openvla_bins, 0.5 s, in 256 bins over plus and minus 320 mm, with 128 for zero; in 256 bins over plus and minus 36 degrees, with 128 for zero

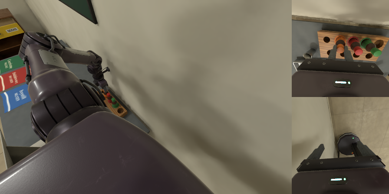R 391 606 241, 0 59 81, -74 54 -40, 110. L -313 -55 881, 0 59 81, 68 59 -43, 23. Base. Head 48 54. Camera 803, 0 -59 -81

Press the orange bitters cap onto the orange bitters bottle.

128 129 128 128 128 128 255 128 130 130 128 128 128 0 128 128 128 128 128
